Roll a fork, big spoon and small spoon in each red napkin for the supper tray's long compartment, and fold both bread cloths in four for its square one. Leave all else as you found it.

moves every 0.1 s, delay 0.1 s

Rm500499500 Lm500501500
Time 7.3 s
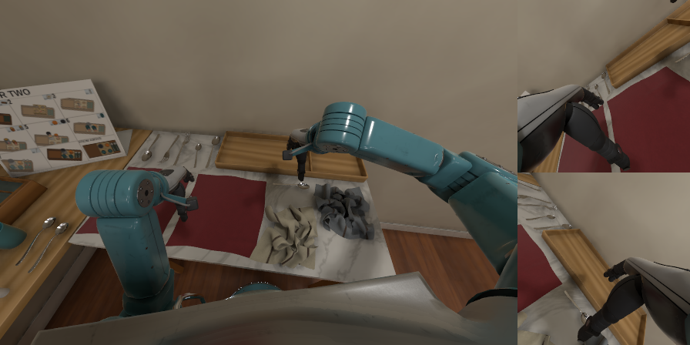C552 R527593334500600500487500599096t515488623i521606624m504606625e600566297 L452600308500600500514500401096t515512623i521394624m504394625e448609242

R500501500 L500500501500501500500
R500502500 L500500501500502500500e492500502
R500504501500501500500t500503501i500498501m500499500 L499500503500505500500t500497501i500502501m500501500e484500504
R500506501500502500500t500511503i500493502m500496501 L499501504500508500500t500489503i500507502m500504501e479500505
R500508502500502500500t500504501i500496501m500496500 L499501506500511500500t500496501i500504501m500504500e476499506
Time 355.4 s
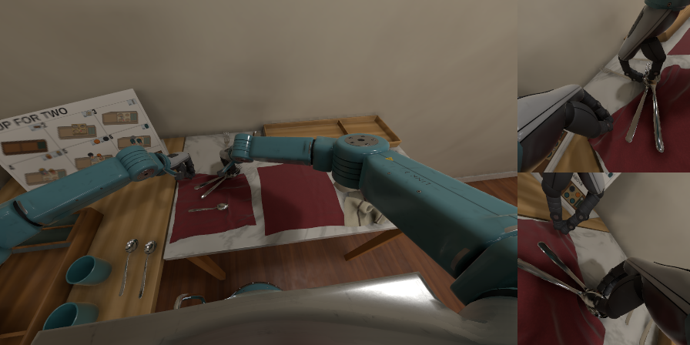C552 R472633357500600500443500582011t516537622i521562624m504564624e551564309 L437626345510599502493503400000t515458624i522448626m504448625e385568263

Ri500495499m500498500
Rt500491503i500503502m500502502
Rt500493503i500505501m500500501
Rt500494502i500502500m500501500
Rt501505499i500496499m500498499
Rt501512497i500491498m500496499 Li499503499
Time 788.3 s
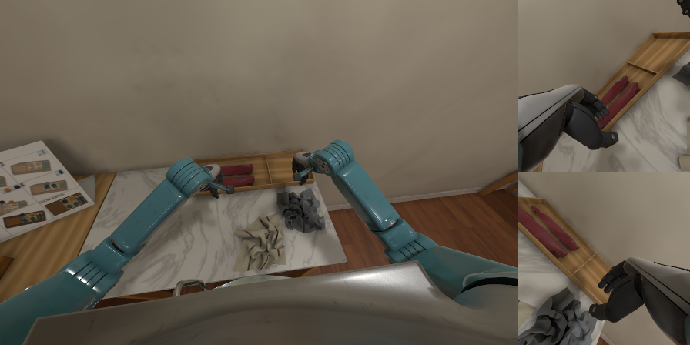C552 R536626341501600496478504598035t515522624i521572625m504572626e587602266 L464626326500600496504496400035t515478624i521428626m504428625e413600254

R496517475501497501500i500501500m500501500 L496517470501503500500i500499500m500499500
R496516476501497501500 L496516470501502500500t500501500m500499500e484502473
R496516476501497500500t500499500i500501500 L497516470501502500500t500501500i500499500m500499500
R496516476501498500500i500501500 L496516470501502500500
R496516476501498500500t500499500i500501500m500501500 L496516470501502500500t500501500i500499500m500499500
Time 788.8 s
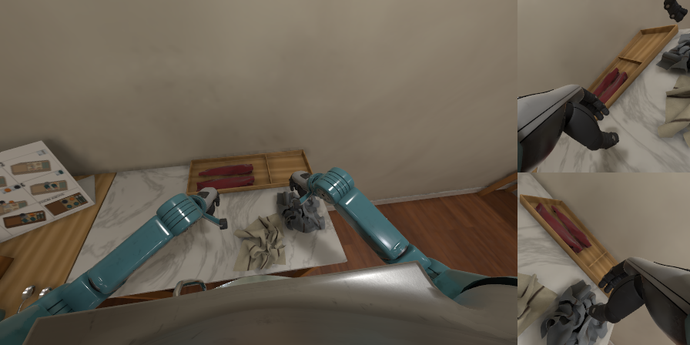C552 R534635327501600498473502596038t515521624i521573625m504573626e591604253 L462635310500600498500498400038t515480624i521427626m504427625e406601239

R497514478501497500500 L496515473501502500500
R497512481 L497513477501502500500
R498509487501499500500 L498509484500502500500
R499506492 L499505490500501500500
R500503496500499500500 L500503495
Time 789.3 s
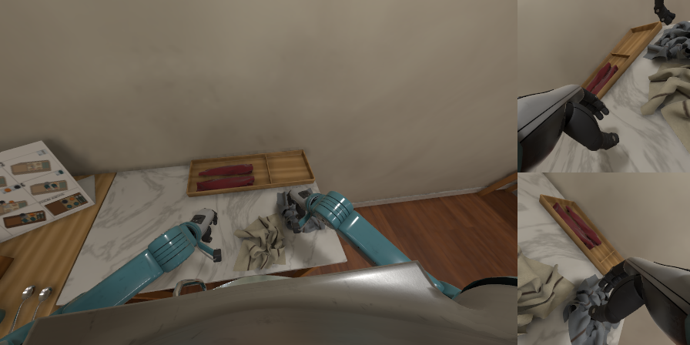C552 R533641318500600500470500595039t515520624i521574625m504574626e593604246 L461641299500600500496500400039t515480624i521426626m504426625e402600229

hold
hold
hold
L501502501500499500500
L504504502500497500500
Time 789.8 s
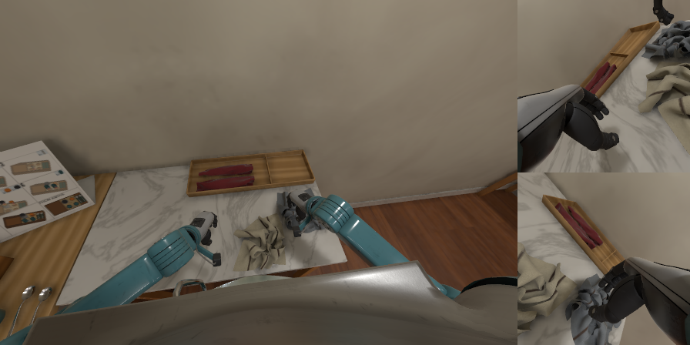C552 R533642317500600500469500595039t515520624i521574625m504574626e593604245 L461642298500600500497500400039t515480624i521426626m504426625e402600228

L509507504500494500500
L513510506500492500500t500499500i500501500m500501500
L516514508500490500500
L518515509500488500500i500502500
L519515509500488500500i500501500e532511507
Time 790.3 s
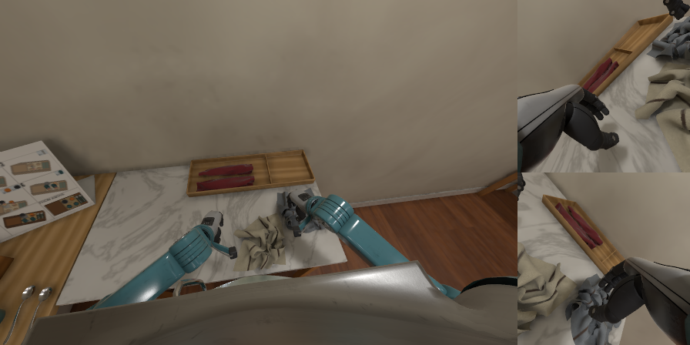C552 R533642317500600500469500595039t515520624i521574625m504574626e593604245 L468648301500600500513500401037t515479624i521427626m504427625e414606230

L519515508500488500500t500499500m500501500e530509507
L516515507501489501500
L514515506501491500500
L511515505501493500500
L508515504501494500500
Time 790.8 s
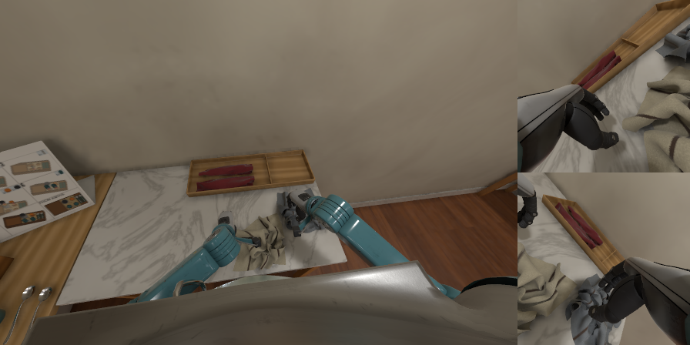C552 R533642317500600500469500595039t515520624i521574625m504574626e593604245 L476656305500600500529500404036t515479624i521428626m504428625e426610232

L506514503501495500500
L505513502501496500500
L504512501501497500500
L503511501500498500500
L501510501
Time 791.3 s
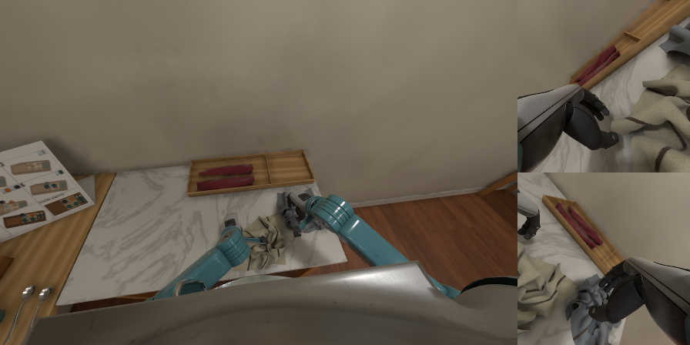C552 R533642317500600500469500595039t515520624i521574625m504574626e593604245 L479663306500600502537502407036t515479624i521428626m504428625e433611232

L501508501
L501505500
hold
L500501500
hold
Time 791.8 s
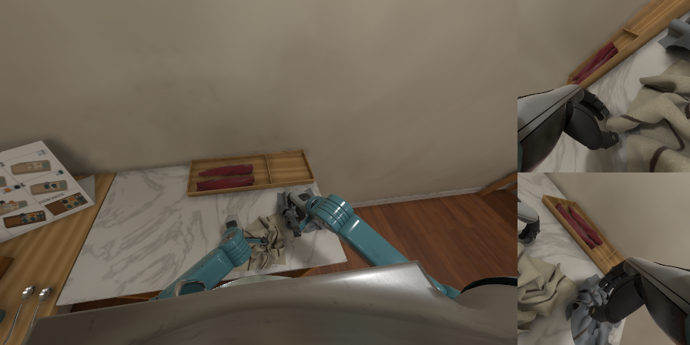C552 R533642317500600500469500595039t515520624i521574625m504574626e593604245 L479666306500600502537502407036t515479624i521428626m504428625e434611233

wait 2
L500501500
L500503500
L500505500
L500506500
L500507499
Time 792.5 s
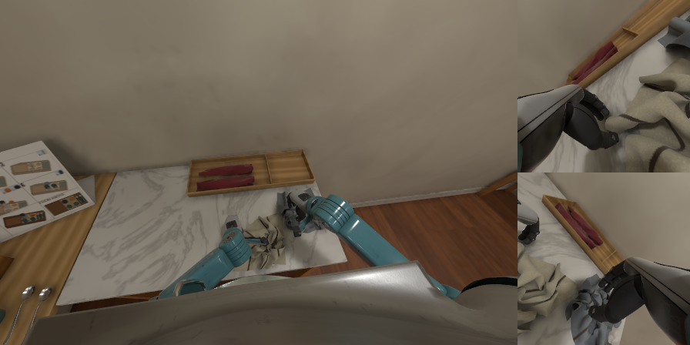C552 R533642317500600500469500595039t515520624i521574625m504574626e593604245 L479667306500600502537502407036t515479624i521428626m504428625e434611233

L500507499
L500505500
L500504500t500497500i500503500m500503500
Lt500494499i500505499m500502499
Lt500498500i500503500m500502500
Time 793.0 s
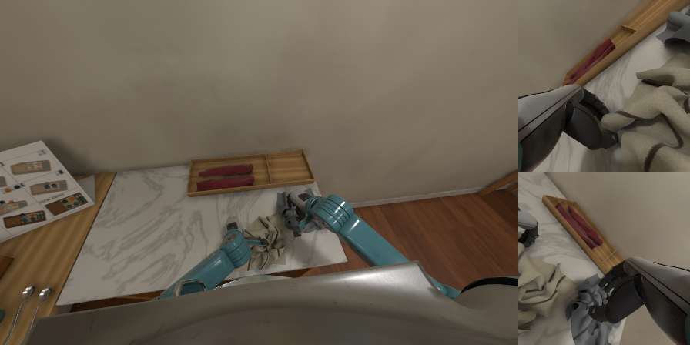C552 R533642317500600500469500595039t515520624i521574625m504574626e593604245 L479670306500600502537502407035t515478624i521428626m504428625e435611232

L500500499t500496499i500503499m500501499
L500500498t501489497i499508498m500504499
L501500498t500497500i500503500m500504500
Lt500497500i500502500m500501500
L501500499t501487497i500508498m500504499
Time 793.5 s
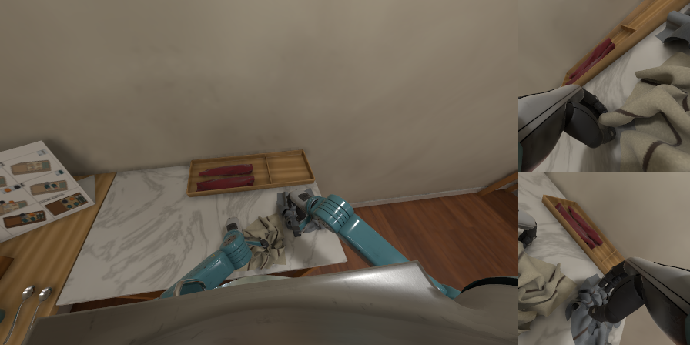C552 R533642317500600500469500595039t515520624i521574625m504574626e593604245 L479670305500600502537502407019t516468623i521437624m504433624e435611232

L500500498t503473490i499518494m500509497
Lt503472488i499519493m500511497
L500500499i499514495m500509498
L501500499501500500500t502484492i499516494m500506499
L501501499t504486494m500505499
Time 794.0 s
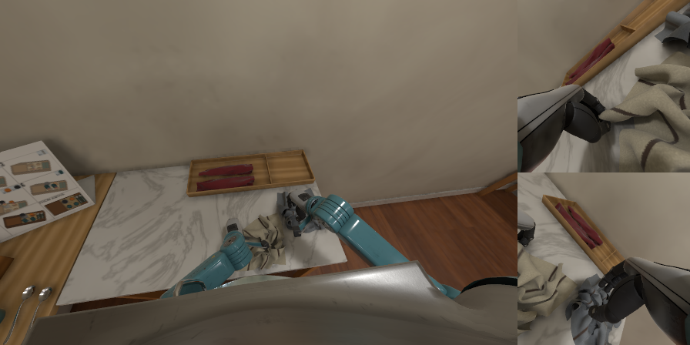C552 R533642317500600500469500595039t515520624i521574625m504574626e593604245 L479670305500600502537502407000t515452618i520444623m504443622e435611232

Lt504486494
L500500499t504489496i501514495
Lt503494498i501511496m500502500
Lt502499501i501508498m500501501
Lt501502502i500506499m500500501
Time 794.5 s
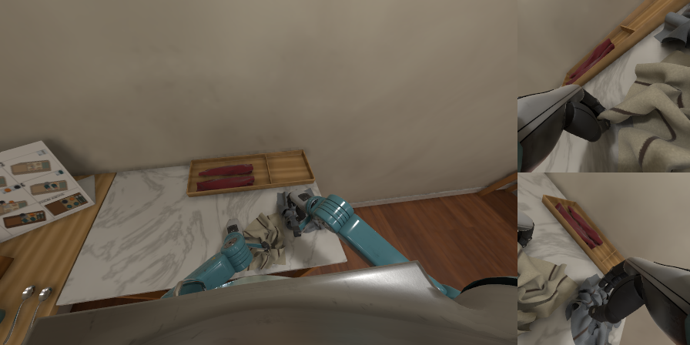C552 R533642317500600500469500595039t515520624i521574625m504574626e593604245 L480670304500600503537502407000t515452619i520444624m504444623e435611231

Lt501503502i500505499
Lt501503502i500504499
Lt501504502i500503499m500499501
Lt501504502i500502500
Lt501503501i500501500
Lt501502501
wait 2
